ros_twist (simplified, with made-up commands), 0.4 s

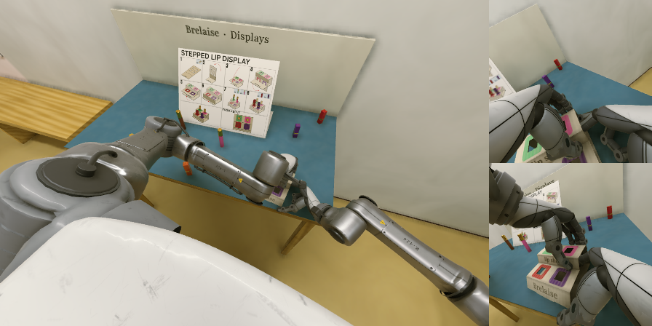R 444 57 17, -20 75 -63, 97 23 -4, 92, tips 11 6 134, 27 113 134, 15 114 133, -11 35 73. L 510 64 52, 4 -13 -99, -100 -2 -4, 52, tips 13 -16 134, 25 -83 135, 7 -83 135, -12 -83 131. Base. Camera 116 34 647, 52 28 -81, 48 -88 0

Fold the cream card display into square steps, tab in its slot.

right_twist: {linear: {x: 0.000, y: 0.000, z: 0.000}, angular: {x: 0.00, y: 0.00, z: 0.00}}
right_gripper: {position: 0.091}
right_thumb: {thumb_x: 0.000, thumb_y: 0.000, thumb_z: 0.000}
right_index: {index_x: 0.000, index_y: 0.000, index_z: 0.000}
right_middle: {middle_x: 0.000, middle_y: 0.000, middle_z: 0.000}
right_ring: {ring_x: 0.000, ring_y: 0.000, ring_z: 0.000}
left_twist: {linear: {x: 0.004, y: 0.000, z: 0.011}, angular: {x: -0.01, y: 0.28, z: 0.00}}
left_gripper: {position: 0.031}
left_thumb: {thumb_x: 0.002, thumb_y: -0.015, thumb_z: -0.002}
left_index: {index_x: 0.000, index_y: 0.010, index_z: -0.001}
left_middle: {middle_x: -0.002, middle_y: 0.008, middle_z: -0.001}
left_ring: {ring_x: 0.000, ring_y: 0.000, ring_z: 0.000}
cmd_vel: {linear: {x: 0.000, y: 0.000}, angular: {z: 0.000}}
